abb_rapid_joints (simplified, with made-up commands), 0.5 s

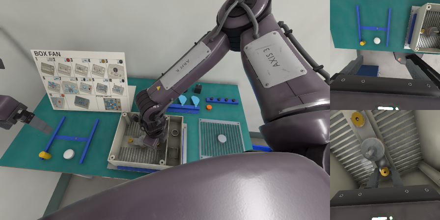R joints 101 13 -129 116 -53 -5 -39, 336 -54 42, 0 0 -100, 72 -69 0, 28. L joints 150 58 -136 121 -82 28 -62, 400 287 298, 0 -1 -100, -42 -91 0, 110. Torso joints 753. Base. Camera 121 -21 650, 50 -17 -85, -32 -95 0
T_ROB_R: MoveAbsJ [101.4,13.5,-128.6,116.3,-53.1,-4.8,-39.1], v10, fine, tool0;
T_ROB_R: g_MoveTo 28.4;
T_ROB_L: MoveAbsJ [150.3,57.7,-136.0,121.4,-82.2,28.3,-61.7], v10, fine, tool0;
T_ROB_L: g_MoveTo 110.0;
Set_torso [753.2];
Set_base [0.0,0.0,0.0];

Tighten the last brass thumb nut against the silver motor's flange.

T_ROB_R: MoveAbsJ [101.1,13.7,-128.6,116.2,-52.9,-5.0,-104.9], v10, fine, tool0;
T_ROB_L: MoveAbsJ [150.3,57.7,-136.0,121.5,-82.2,28.2,-61.6], v10, fine, tool0;
Set_torso [754.0];
Set_base [0.0,-0.1,0.0];
